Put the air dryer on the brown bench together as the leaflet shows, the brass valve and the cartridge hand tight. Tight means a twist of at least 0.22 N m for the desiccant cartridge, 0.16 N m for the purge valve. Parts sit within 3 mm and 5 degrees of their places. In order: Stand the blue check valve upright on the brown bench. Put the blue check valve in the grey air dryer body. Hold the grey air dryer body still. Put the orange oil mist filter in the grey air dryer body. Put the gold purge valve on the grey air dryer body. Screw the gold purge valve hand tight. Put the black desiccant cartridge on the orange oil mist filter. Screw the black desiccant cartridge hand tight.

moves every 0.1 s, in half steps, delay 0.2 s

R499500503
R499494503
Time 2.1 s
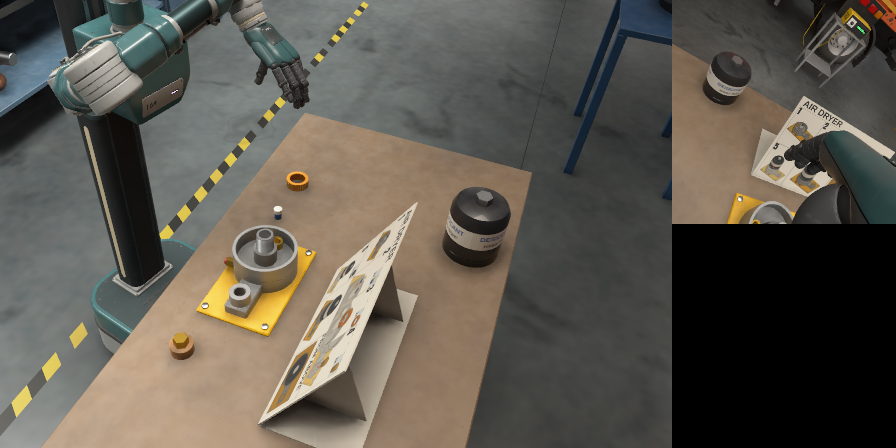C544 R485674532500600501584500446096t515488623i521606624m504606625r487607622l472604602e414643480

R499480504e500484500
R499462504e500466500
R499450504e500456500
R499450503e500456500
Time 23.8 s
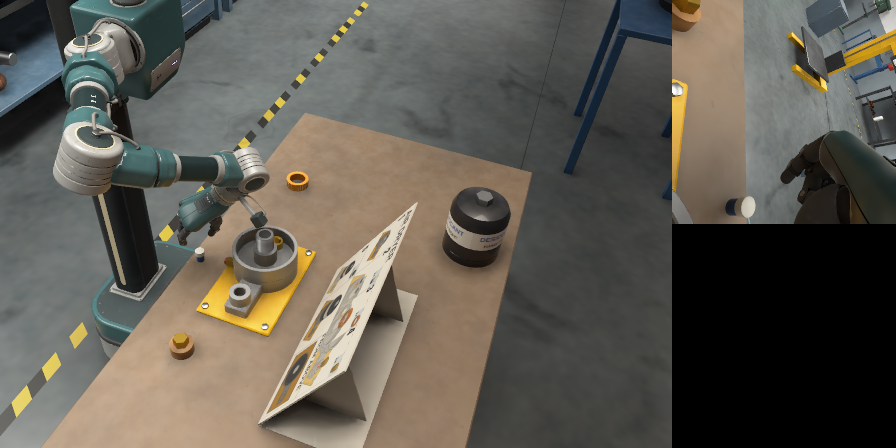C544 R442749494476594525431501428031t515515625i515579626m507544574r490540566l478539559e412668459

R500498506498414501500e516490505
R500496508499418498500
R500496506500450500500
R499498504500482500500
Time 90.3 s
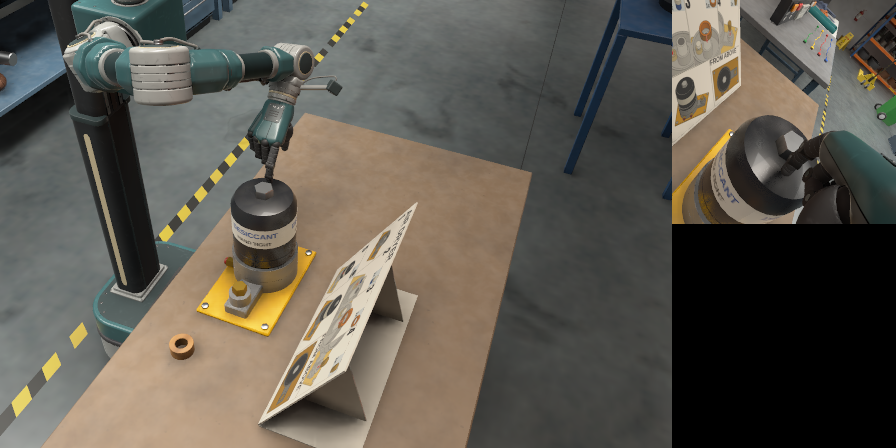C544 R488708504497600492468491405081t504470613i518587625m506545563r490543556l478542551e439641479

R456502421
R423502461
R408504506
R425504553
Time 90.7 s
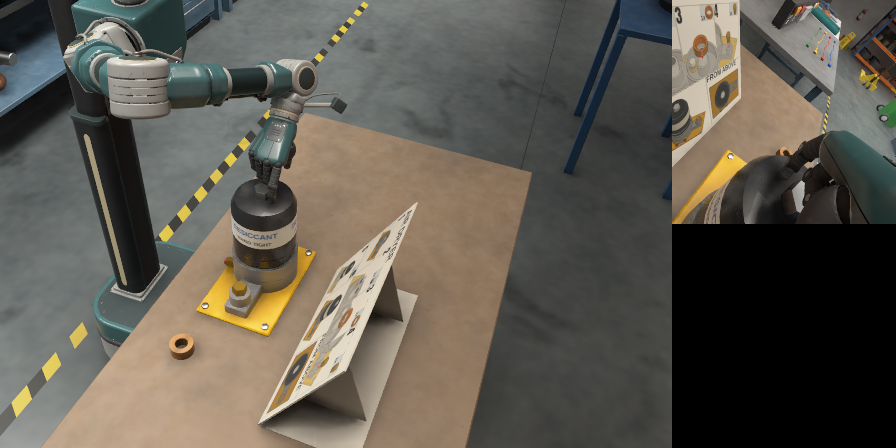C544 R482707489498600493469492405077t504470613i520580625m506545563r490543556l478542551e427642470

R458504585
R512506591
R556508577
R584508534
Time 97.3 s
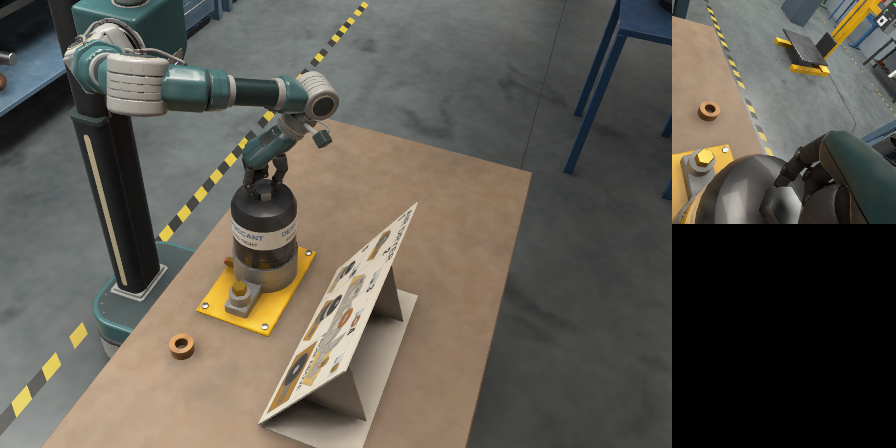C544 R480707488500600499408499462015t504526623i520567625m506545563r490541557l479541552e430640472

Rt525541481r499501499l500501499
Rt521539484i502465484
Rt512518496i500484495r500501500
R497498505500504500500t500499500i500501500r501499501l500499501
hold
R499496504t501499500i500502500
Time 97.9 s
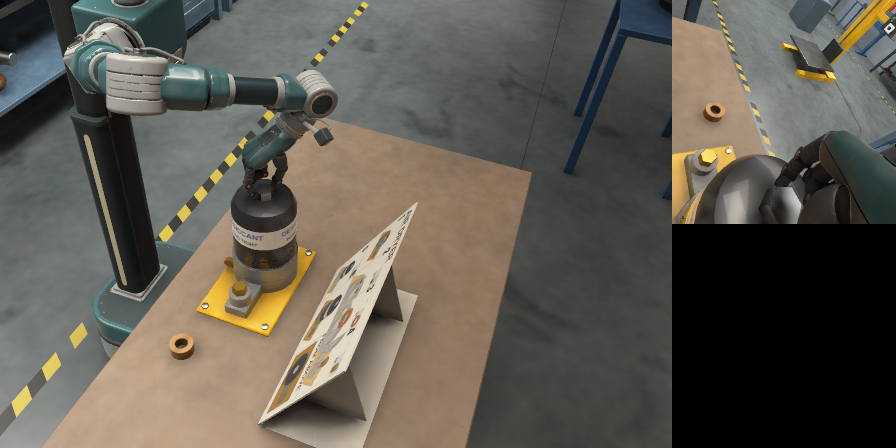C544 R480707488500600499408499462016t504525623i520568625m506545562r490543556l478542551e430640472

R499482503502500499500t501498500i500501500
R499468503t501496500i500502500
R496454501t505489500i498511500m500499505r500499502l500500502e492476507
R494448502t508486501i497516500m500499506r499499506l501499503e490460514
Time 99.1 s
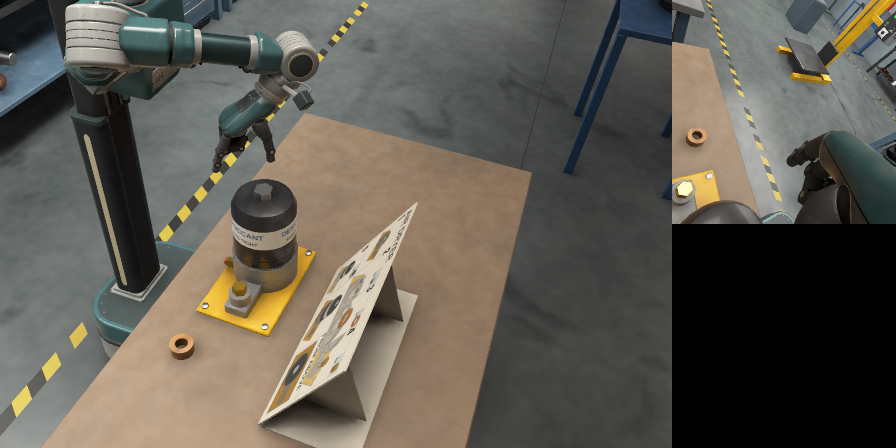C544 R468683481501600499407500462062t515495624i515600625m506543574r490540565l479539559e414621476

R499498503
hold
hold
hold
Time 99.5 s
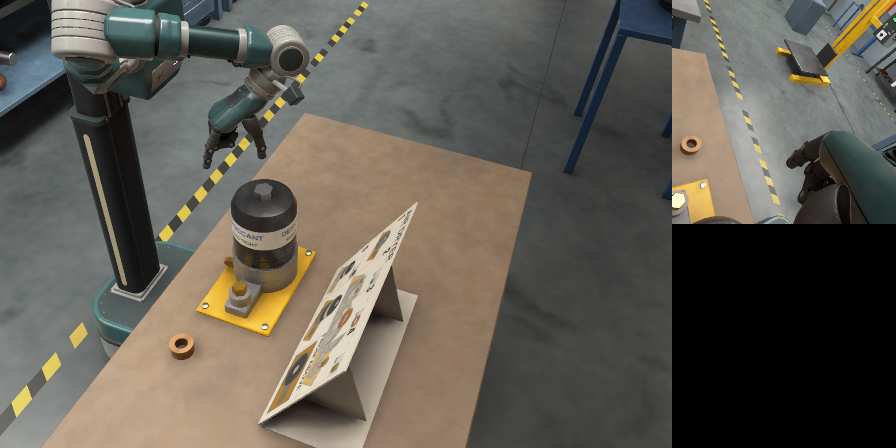C544 R467682481500600499407500462062t515494624i515599625m506543574r490540566l479539559e413620476

hold
R498498501
hold
hold
hold
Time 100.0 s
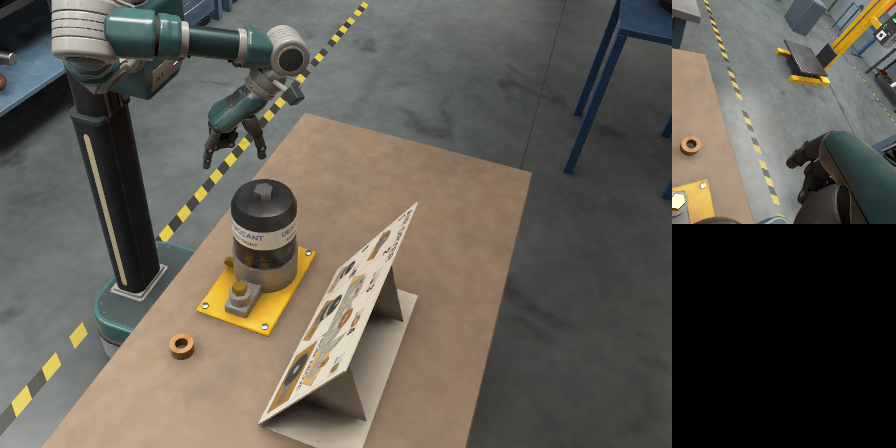C544 R467682480500600499407500462062t515494624i515599625m506543574r490540566l479539559e412620476

hold
hold
hold
hold
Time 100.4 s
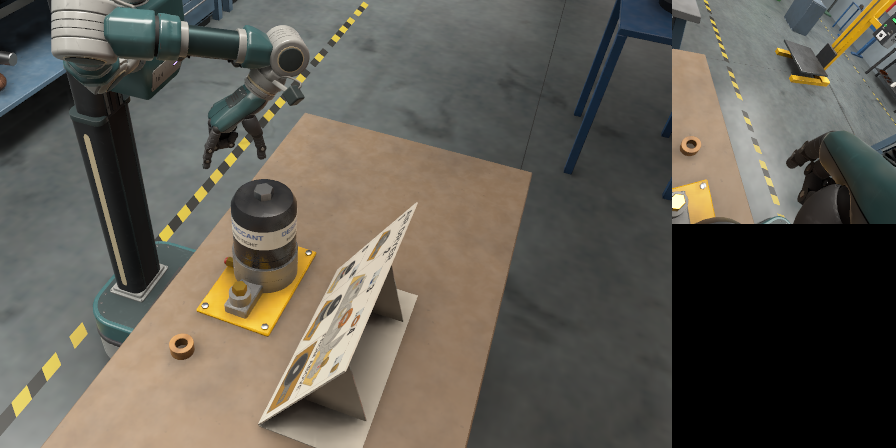C544 R467682480500600499407500462062t515494624i515599625m506543574r490540566l479539559e412620476

hold
hold
hold
hold
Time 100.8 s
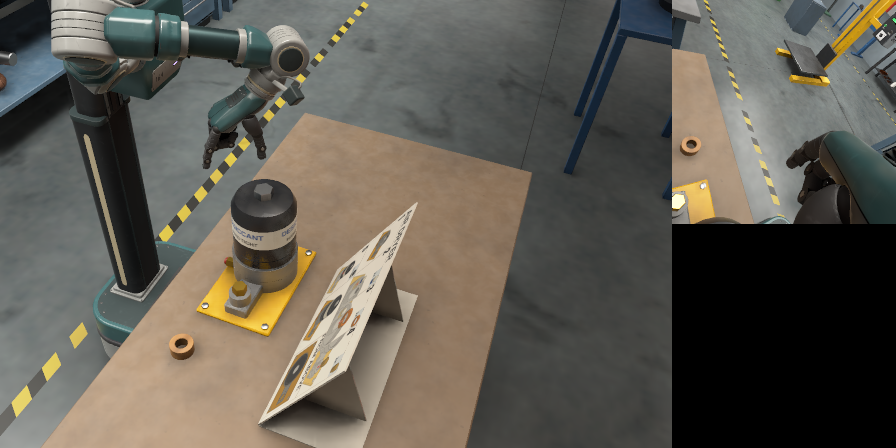C544 R467682480500600499407500462062t515494624i515599625m506543574r490540566l479539559e412620476

done
